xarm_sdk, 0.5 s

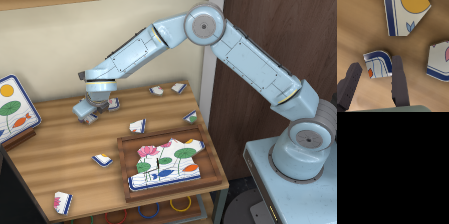R 660 -291 876, 25 -33 -91, -80 -61 0, 47. Base. Camera 568 486 1648, -14 -67 -73, -98 21 -1
arm.set_servo_cartesian([659.6, -291.5, 876.2, -179.9, -24.4, -52.7])
arm.set_gripper_position(550)
base.move(0.0, 0.0, 0.0)

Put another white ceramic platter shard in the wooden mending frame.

arm.set_servo_cartesian([659.6, -290.6, 871.1, -179.9, -24.4, -52.3])
arm.set_gripper_position(408)
base.move(0.0, 0.2, 0.0)
